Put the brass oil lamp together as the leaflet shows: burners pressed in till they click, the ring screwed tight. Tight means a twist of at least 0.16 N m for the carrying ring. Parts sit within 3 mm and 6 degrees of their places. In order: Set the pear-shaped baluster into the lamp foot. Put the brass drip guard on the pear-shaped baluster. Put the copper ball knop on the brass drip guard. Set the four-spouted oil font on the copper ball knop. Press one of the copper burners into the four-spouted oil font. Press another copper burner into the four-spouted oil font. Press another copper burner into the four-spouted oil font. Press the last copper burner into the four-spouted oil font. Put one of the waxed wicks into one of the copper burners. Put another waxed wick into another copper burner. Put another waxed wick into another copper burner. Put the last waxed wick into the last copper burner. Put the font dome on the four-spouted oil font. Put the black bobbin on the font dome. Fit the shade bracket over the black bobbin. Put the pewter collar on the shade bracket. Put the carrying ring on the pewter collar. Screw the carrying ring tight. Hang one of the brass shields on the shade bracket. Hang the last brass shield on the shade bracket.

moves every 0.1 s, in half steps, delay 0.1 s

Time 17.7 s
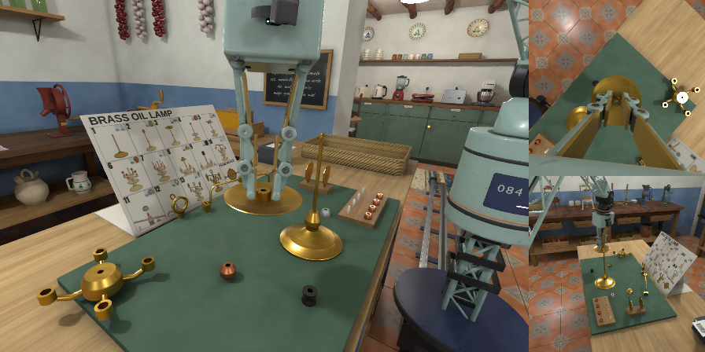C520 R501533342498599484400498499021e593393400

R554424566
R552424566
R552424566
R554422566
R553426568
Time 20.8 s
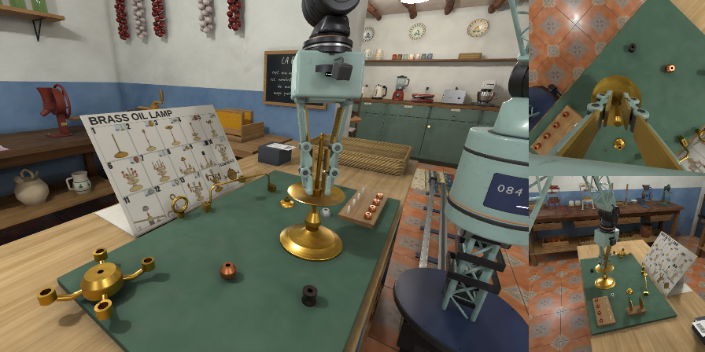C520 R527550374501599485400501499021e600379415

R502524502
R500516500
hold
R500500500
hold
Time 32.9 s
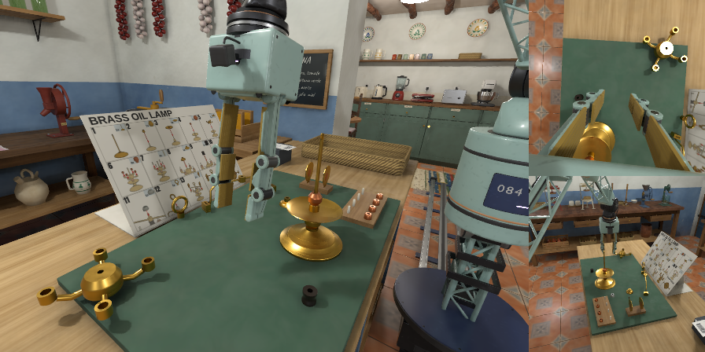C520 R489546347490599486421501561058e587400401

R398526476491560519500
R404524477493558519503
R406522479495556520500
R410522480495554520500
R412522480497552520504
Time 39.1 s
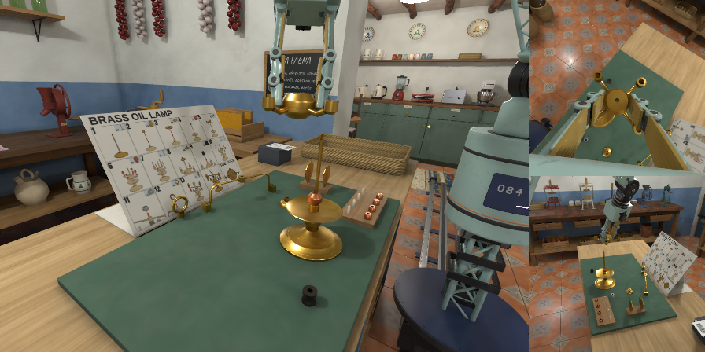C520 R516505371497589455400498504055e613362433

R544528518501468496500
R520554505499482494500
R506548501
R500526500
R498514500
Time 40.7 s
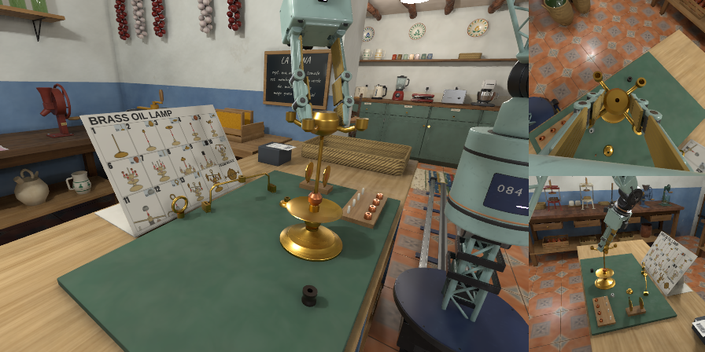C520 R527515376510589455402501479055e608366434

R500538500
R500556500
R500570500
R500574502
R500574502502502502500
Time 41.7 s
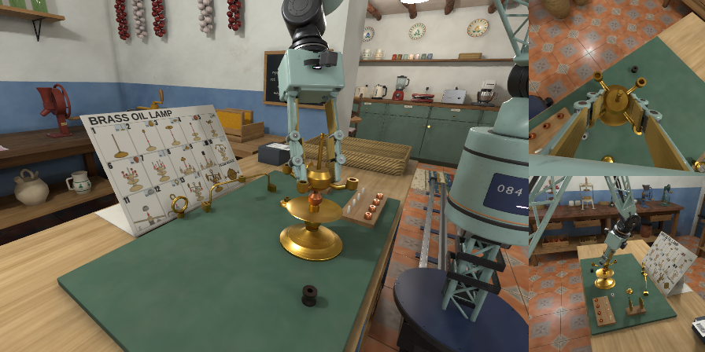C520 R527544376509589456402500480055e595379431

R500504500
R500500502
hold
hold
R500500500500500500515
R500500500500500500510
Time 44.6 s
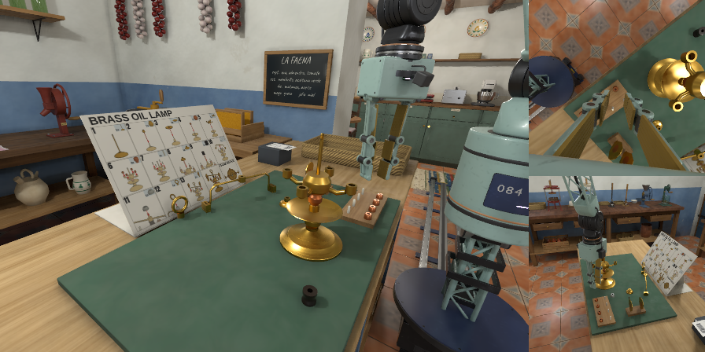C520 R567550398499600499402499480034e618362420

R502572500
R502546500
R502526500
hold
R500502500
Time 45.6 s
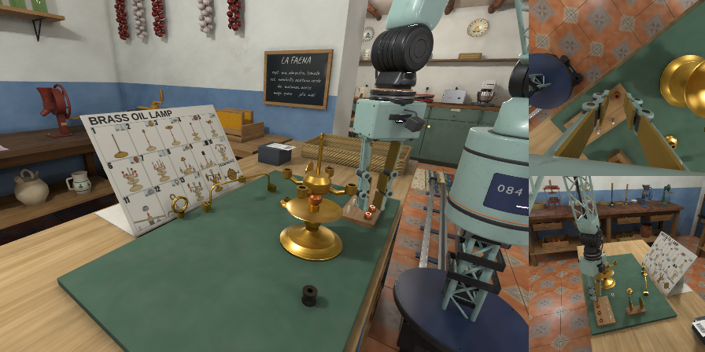C520 R567569398500600500402500480034e606373414

R500530502
R500528500
R500520500
hold
hold
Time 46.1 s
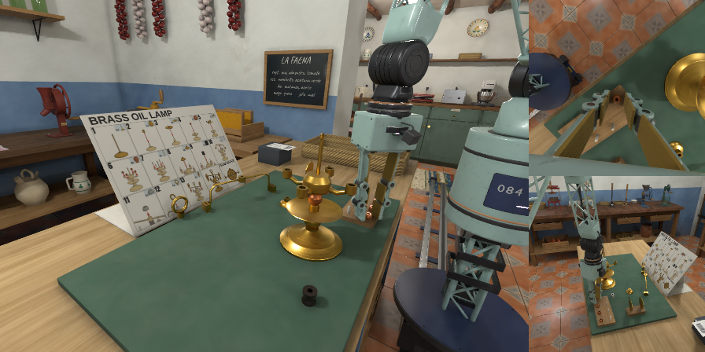C520 R567575398501600500402501480034e601378412

hold
R500500500500500500475
hold
hold
hold
hold
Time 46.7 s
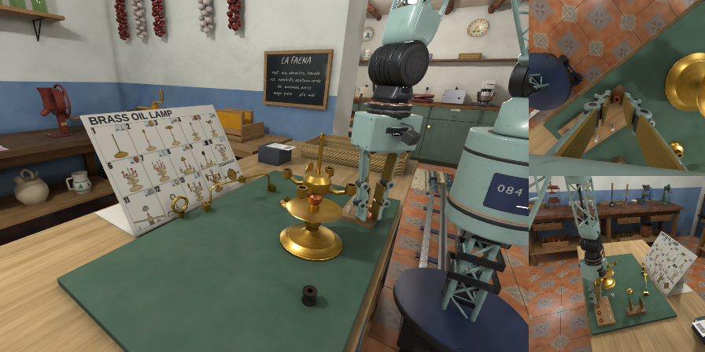C520 R567575398500600500402500480023e601379412

hold
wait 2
R500488500
R500474500
R500458500
R500446500
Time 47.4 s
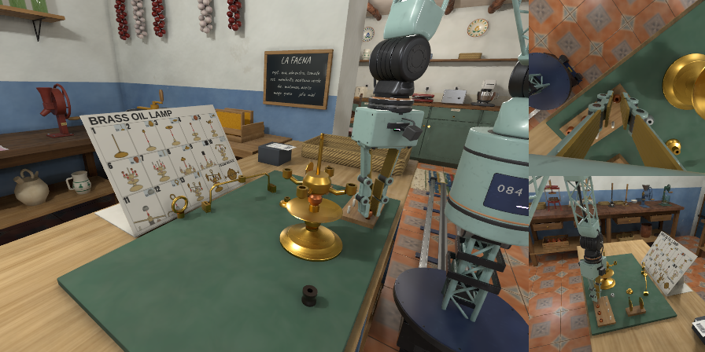C520 R567572398500600500402500480018e603377413

R500424500
R500408500
R499400494
R494402485
R485410464
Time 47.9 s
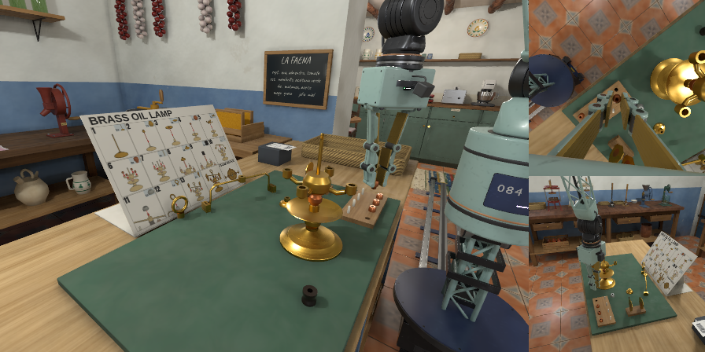C520 R567549397499600500402499480018e618362419

R476424440
R468446421
R464464410
R454478407
R444482410
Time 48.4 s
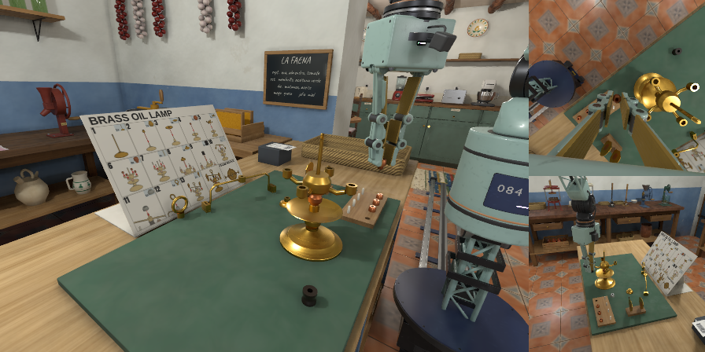C520 R560533379501600501402501480018e627358415

R430484424
R418484438
R405486457
R399486472
R395486486
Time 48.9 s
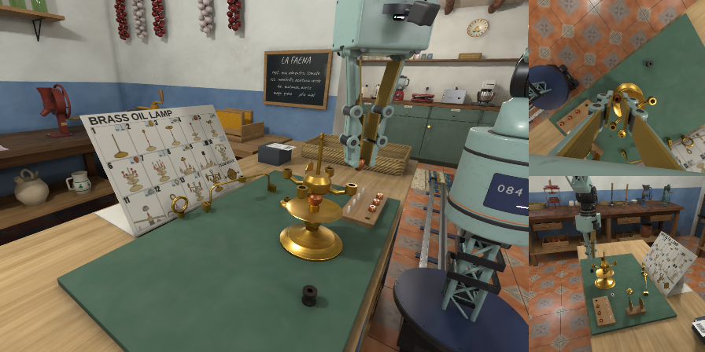C520 R540528363502600501402502480018e618367406

R398490492
R412512494
R432534495
R462542499
R488534502
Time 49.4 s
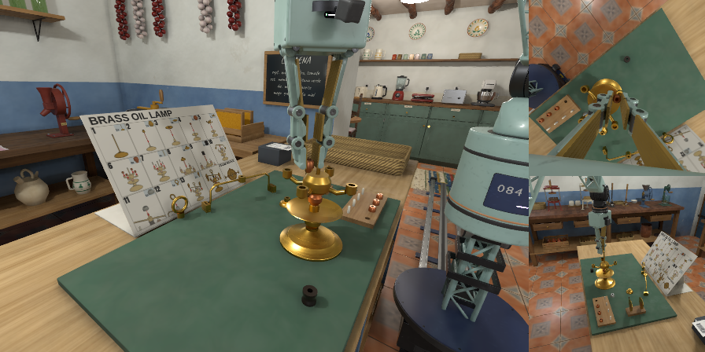C520 R518531360503600501402503480018e604379404

R500522502
R500514500
R500508500
hold
hold
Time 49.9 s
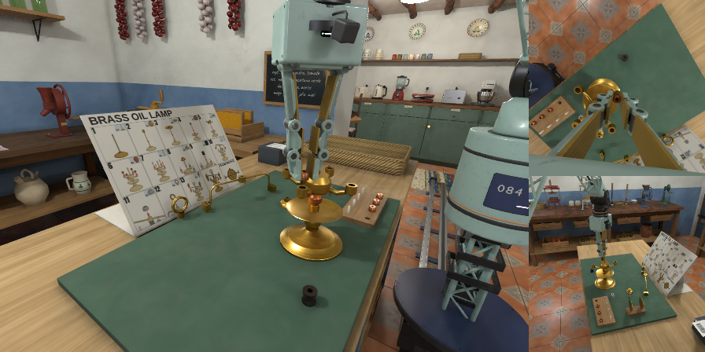C520 R517535360500600500402500480018e602381404

hold
R498504500
R498510500
R500514500
R500512500
R500510500500500502500
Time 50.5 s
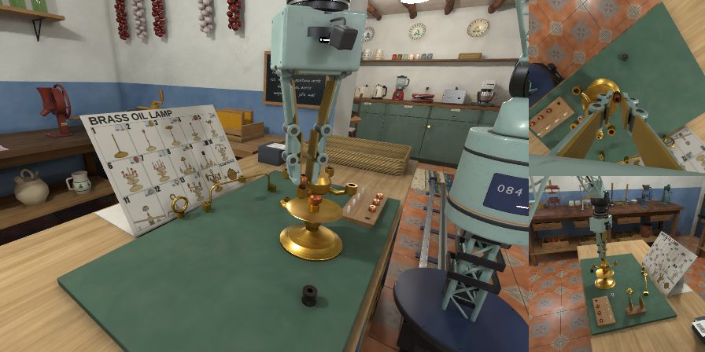C520 R517537360501600500402501480018e602382403

R500510500
R502510500
R500508500
R500508498
R500508498
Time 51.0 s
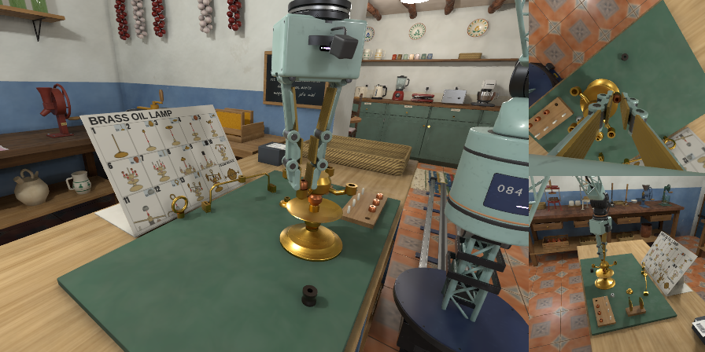C520 R517539360500600500402500480018e601383403

R502508500
hold
R500502500
R500498500
hold
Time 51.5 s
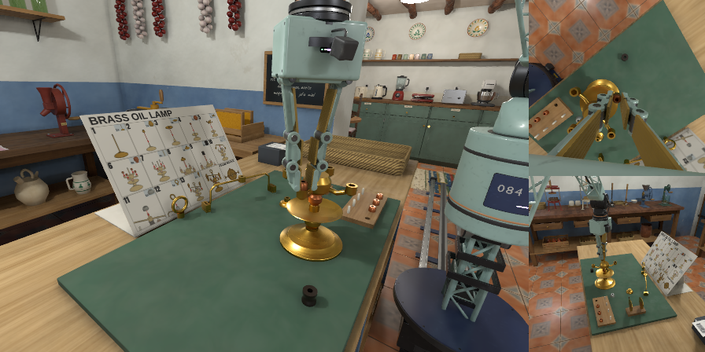C520 R517540360500600500402500480018e601383403

hold
R500498500
hold
R500498500
R500498500
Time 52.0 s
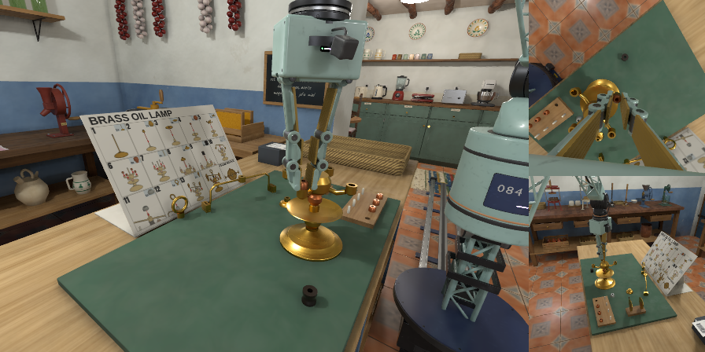C520 R517539360500600500402500480018e601383403

hold
R500498500
hold
R500498500500500500514
R500500500500500500511
hold
R500500500
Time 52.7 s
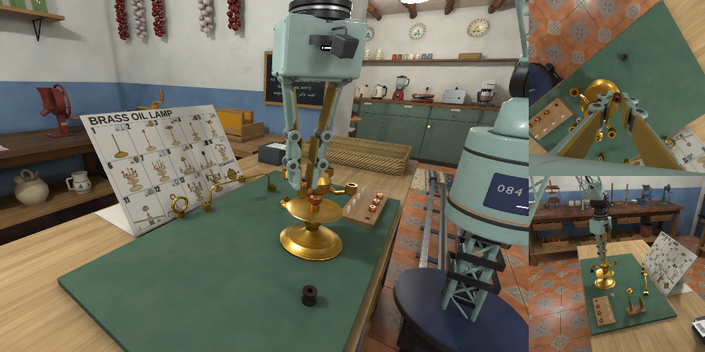C520 R517539360500600500402500480018e601383403

hold
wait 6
R500502500
hold
hold
hold
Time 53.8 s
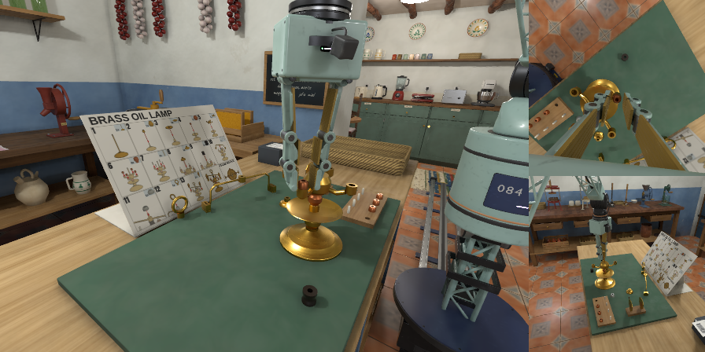C520 R517540360500600500402500480029e601383403

R500486500
R504472501
R520452505
R539446509
R569462513
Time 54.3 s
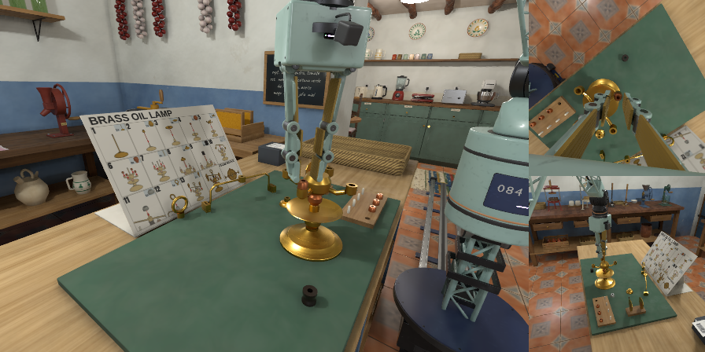C520 R518535360500600500402500480029e604380404

R590492518
R600514522
R601518526
R598518534
R595522545
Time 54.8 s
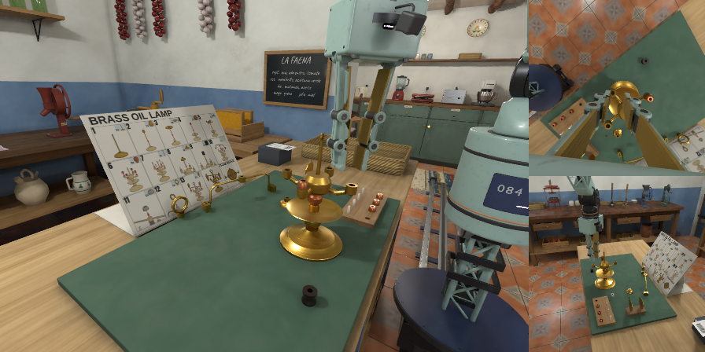C520 R541532366498600499402498480029e618366408

R585520558
R575520569501500494503
R564522581
R552522590
R545524595503500496500
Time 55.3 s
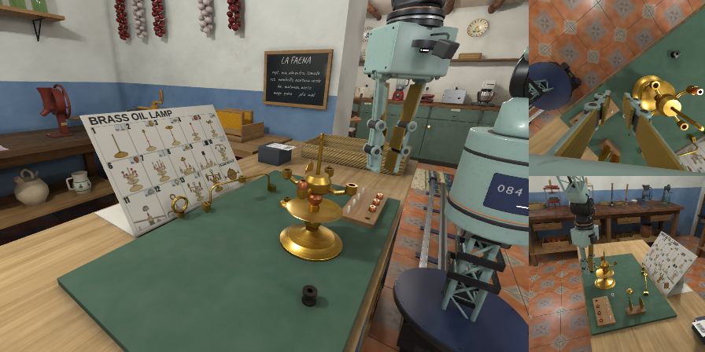C520 R563537382499600499402498480032e626358415

R540530594
R534544587
R528562575
R519582549
R509592523
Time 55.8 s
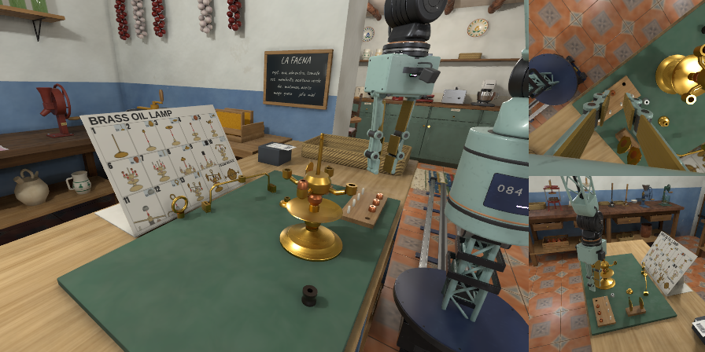C520 R573548405500600499402499480032e623357425

R503584506
R502564502
R500538500
R500522500
R500510500
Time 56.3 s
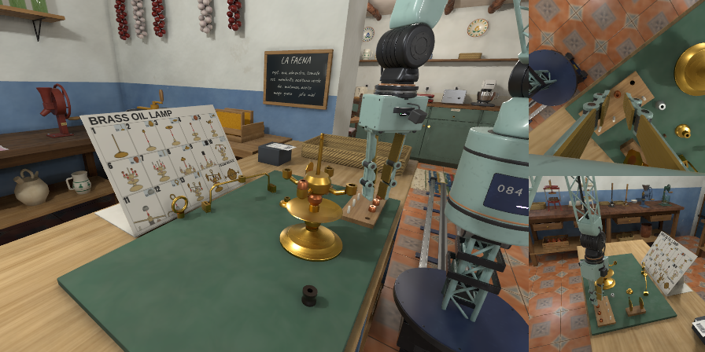C520 R574567408501600500402501480032e608370421

hold
hold
hold
R500506500
R500516500
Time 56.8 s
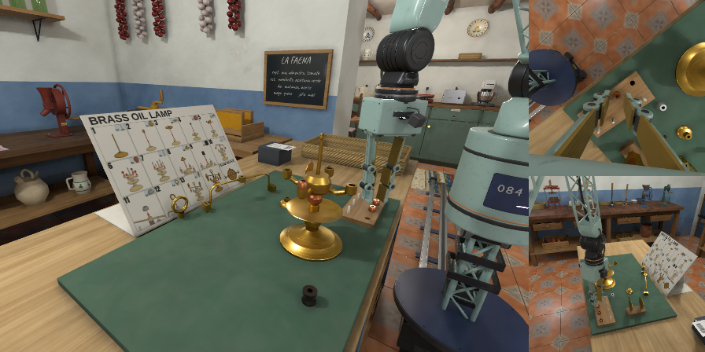C520 R574568408500600500402500480032e607370420

R498526500
R498530500
R500526500
R502518500
R500510500
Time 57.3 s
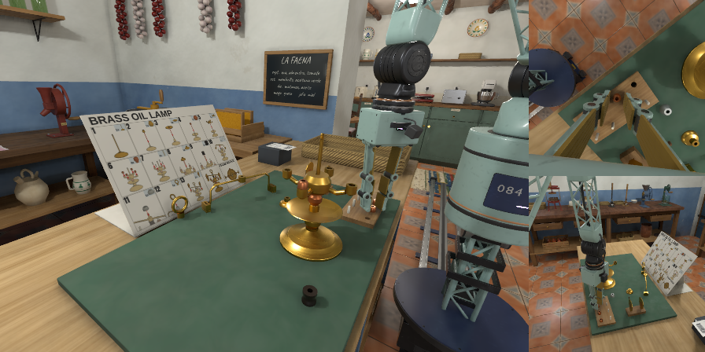C520 R574574408501600500402501480032e602375418

hold
hold
R500498500500500500478
hold
hold
hold
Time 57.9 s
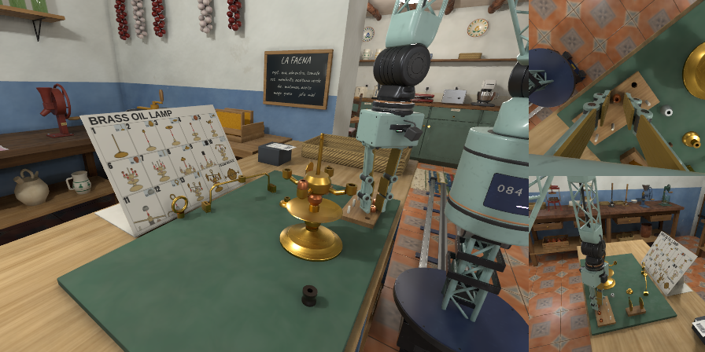C520 R574575408500600500402500480027e601376418

hold
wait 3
R500488500
R500472500
R500454502
R492444503
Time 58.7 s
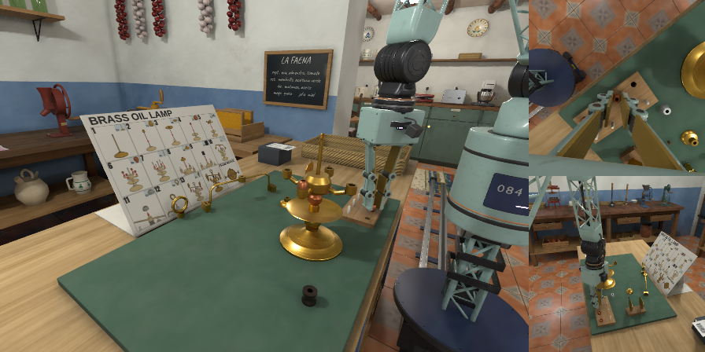C520 R574572408500600500402500480018e604374419

R461442507
R426446512
R405454517
R399456516
R398456510
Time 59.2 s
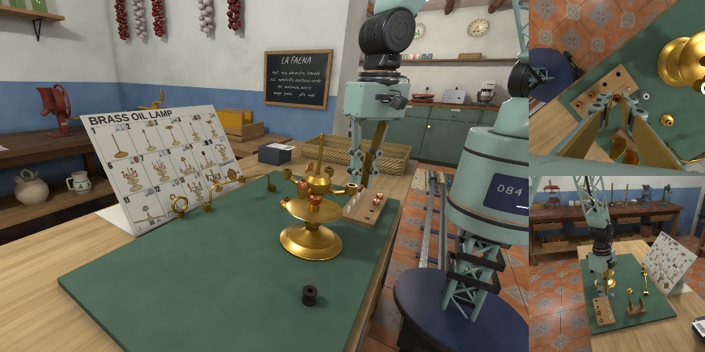C520 R561558411501600500402501480018e609367426

R399456502
R401454486
R405452471
R414452452
R422452439
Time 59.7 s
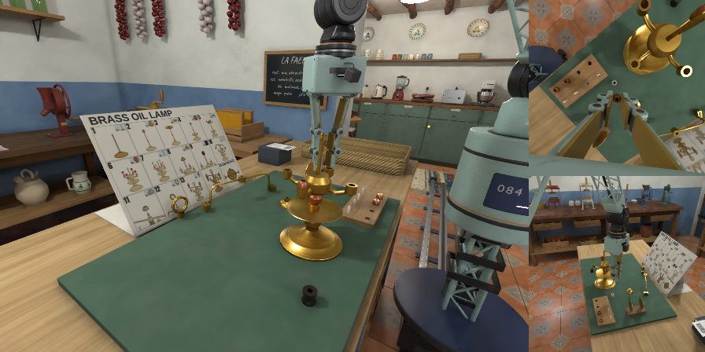C520 R536545409502600500402502480018e606369429

R427454427
R432458422
R438462423
R445470430
R462492452
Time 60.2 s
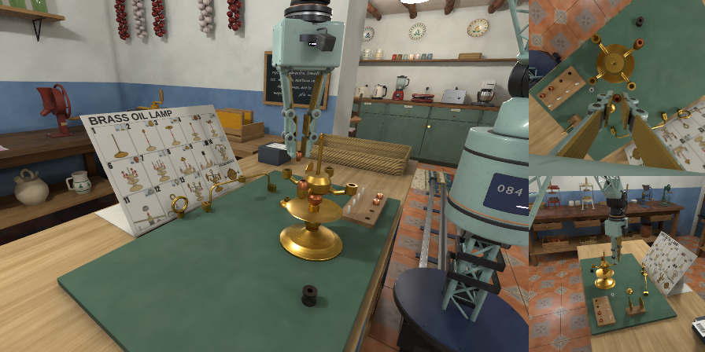C520 R517533391502600501402502480018e603374420

R481516475
R493522493
R498516498
hold
hold
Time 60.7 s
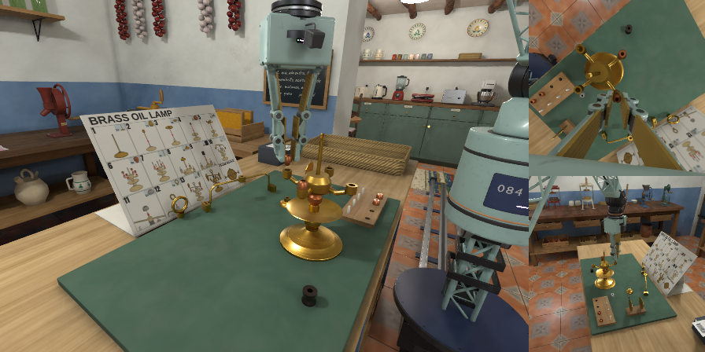C520 R512534384501600500402501480018e600378417

hold
hold
R500506500
R502512500
R502514500
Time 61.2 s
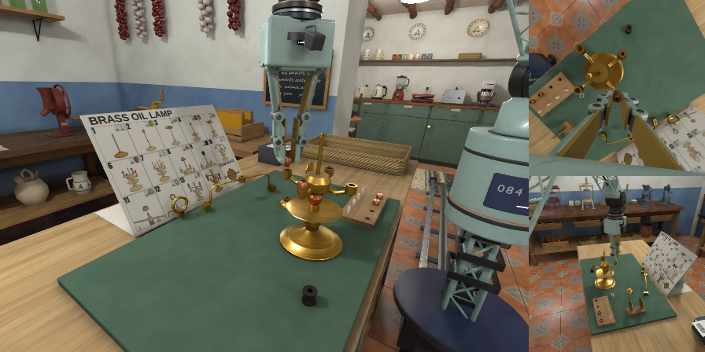C520 R512535384500600500402500480018e599378417

R500512498
R500510500
R500510500
R500508500
R500508500
